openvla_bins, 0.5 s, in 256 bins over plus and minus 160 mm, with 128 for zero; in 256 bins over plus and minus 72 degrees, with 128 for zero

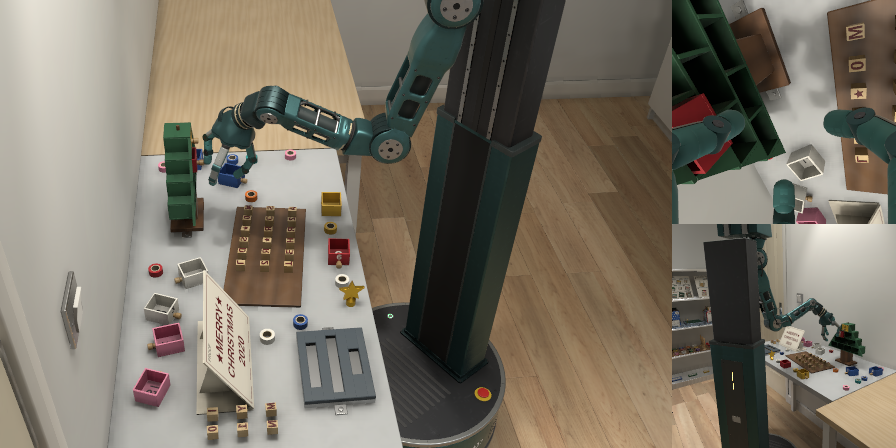R -267 -124 1750, -37 74 57, 69 63 -37, 69, tips 0 -42 153, 37 21 152, -38 22 153. Base. Camera 1228, 4 -76 -64

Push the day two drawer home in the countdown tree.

121 128 127 128 128 128 119 128 128 128 128 128 128 128 128 128 128 128 128
